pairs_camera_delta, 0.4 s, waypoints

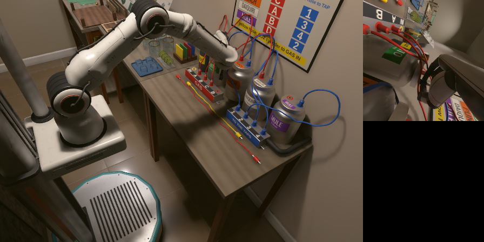R 256 -404 1280, 65 -29 71, -72 -53 44, 1, tips 23 51 154, 26 82 157, 9 64 89, -14 61 79, -31 60 72. Base. Camera 866, 2 -69 -72

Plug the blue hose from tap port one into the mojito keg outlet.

position x=+1 y=+14 z=+10 rotation rx=-0.3 ry=-0.1 rz=+0.1 grip=-1 thumb thumb_x=+3 thumb_y=+17 thumb_z=-8 index index_x=+4 index_y=-18 index_z=-10 middle middle_x=+0 middle_y=+0 middle_z=+0 ring ring_x=+0 ring_y=+0 ring_z=+0 little little_x=+1 little_y=+0 little_z=+0 | base forward=+0 left=+0 turn_left=+0.0
